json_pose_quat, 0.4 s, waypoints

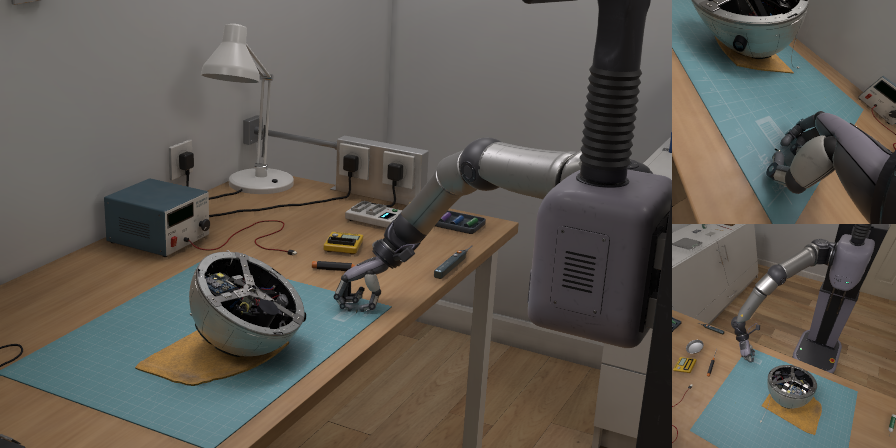R 575 -296 751, -13 32 -94, 92 38 0, 5, tips 15 27 90, 15 52 91, 5 36 62, -8 34 55. Camera -300 1353 1643, 46 -82 -36, -87 -50 2
{"arm": {"position": [0.575, -0.296, 0.751], "rotation": [0.145, -0.548, -0.818, -0.098], "gripper": 0.005, "thumb": [0.015, 0.027, 0.090], "index": [0.015, 0.052, 0.091], "middle": [0.005, 0.036, 0.062], "ring": [-0.008, 0.034, 0.055]}}

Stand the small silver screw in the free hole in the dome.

{"arm": {"position": [0.574, -0.296, 0.751], "rotation": [0.148, -0.526, -0.833, -0.094], "middle": [0.005, 0.036, 0.061]}}
